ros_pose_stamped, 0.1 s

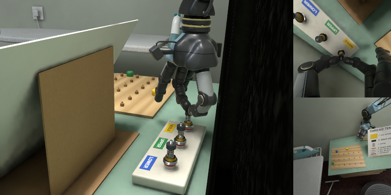R 804 42 833, 0 -1 -100, -57 82 0, 9, tips 0 -20 159, 30 105 171, 0 12 161, -30 105 171. Camera 843 -566 1077, -21 92 -34, 97 23 2
pose: {position: {x: 0.8035, y: 0.0423, z: 0.8328}, orientation: {x: 0.298, y: -0.954, z: 0.002, w: 0.002}}
gripper: {position: 0.0089}
thumb: {thumb_x: 0.0000, thumb_y: -0.0199, thumb_z: 0.1586}
index: {index_x: 0.0303, index_y: 0.1051, index_z: 0.1713}
middle: {middle_x: 0.0000, middle_y: 0.0123, middle_z: 0.1605}
ring: {ring_x: -0.0303, ring_y: 0.1048, ring_z: 0.1706}

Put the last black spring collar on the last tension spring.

pose: {position: {x: 0.8036, y: 0.0423, z: 0.8310}, orientation: {x: 0.298, y: -0.954, z: 0.002, w: 0.002}}
gripper: {position: 0.0000}
thumb: {thumb_x: 0.0000, thumb_y: -0.0176, thumb_z: 0.1573}
index: {index_x: 0.0303, index_y: 0.1050, index_z: 0.1713}
middle: {middle_x: 0.0000, middle_y: 0.0077, middle_z: 0.1582}
ring: {ring_x: -0.0303, ring_y: 0.1049, ring_z: 0.1706}
